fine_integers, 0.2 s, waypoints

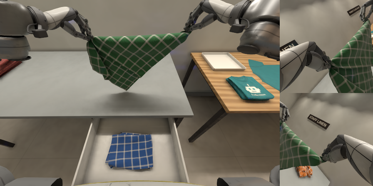R 634 -210 1212, 53 38 -76, 62 45 65, 0, tips 18 45 135, 25 56 136, 6 54 136, -11 51 131. L 614 225 1188, 49 -30 -82, -70 43 -57, 1, tips 17 -43 135, 26 -57 137, 7 -62 135, -11 -52 131. Base. Head 0 49. Camera 133 0 1364, 66 0 -75, 0 -100 0
63415,-20953,121221,12212,23886,8749,0,1758,4548,13542,2465,5623,13563,640,5442,13631,-1134,5121,13142,61443,22454,118817,-13470,23976,-7562,95,1710,-4250,13539,2607,-5699,13652,682,-6233,13487,-1109,-5185,13085,0,0,0,-14,8488

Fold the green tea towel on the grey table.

61832,-20613,120944,12122,23965,8768,0,1952,6411,12943,2269,4680,13185,592,4716,13267,-1135,5146,13141,60618,26740,119742,-13205,23774,-7982,0,1905,-6017,12937,2236,-4330,13111,653,-5836,13310,-1110,-5179,13085,1,-4,-1,-2,8489
